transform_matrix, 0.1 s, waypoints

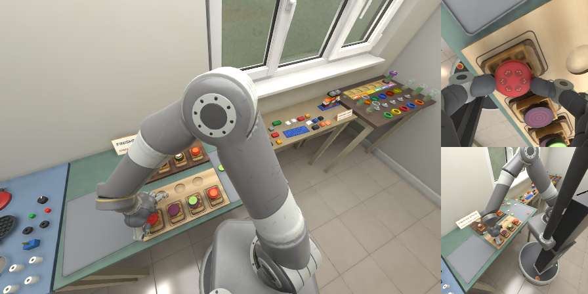R 184 449 69, 3 0 -100, 100 -7 3, 39, tips 0 -34 158, 30 99 174, 0 29 160, -30 99 174. Base. Camera 15 159 778, 61 2 -79, 4 -100 0
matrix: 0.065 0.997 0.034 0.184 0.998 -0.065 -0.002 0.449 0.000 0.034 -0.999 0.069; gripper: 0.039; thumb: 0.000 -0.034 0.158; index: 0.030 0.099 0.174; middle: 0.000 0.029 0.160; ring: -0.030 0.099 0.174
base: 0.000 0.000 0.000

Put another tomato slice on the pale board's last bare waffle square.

matrix: 0.065 0.997 0.034 0.185 0.998 -0.065 -0.001 0.449 0.001 0.034 -0.999 0.060; gripper: 0.025; thumb: 0.000 -0.032 0.158; index: 0.030 0.104 0.172; middle: 0.000 0.023 0.158; ring: -0.030 0.104 0.172
